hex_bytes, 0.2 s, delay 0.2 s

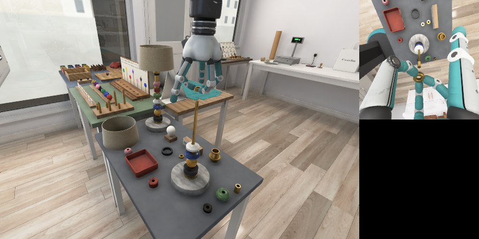R 60 161 476, 0 100 0, 87 0 -49, 18, tips 0 -17 131, 100 -32 140, 9 13 131, -10 14 131, -89 -29 145. Base. Camera 528, 2 48 88, 100 -4 0

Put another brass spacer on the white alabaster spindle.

80B8018C4800800800FAD8007EE8138008008008018188107EF81180E800800800800800800
